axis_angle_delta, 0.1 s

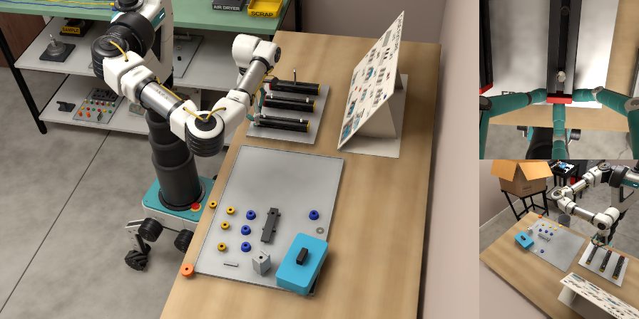R 354 26 35, -1 0 -100, -31 -95 0, 15, tips 0 -21 201, 17 12 200, 0 0 196. Base. Camera 1021 -1274 1375, -34 60 -72, 91 40 -9

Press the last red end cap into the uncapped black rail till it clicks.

position: 0.0 0.0 -0.1; gripper: 0.1; thumb: 0.0 0.9 -0.2; index: -0.9 -1.2 -0.4; middle: 0.0 0.0 0.0
base: 0.0 0.0 0.0
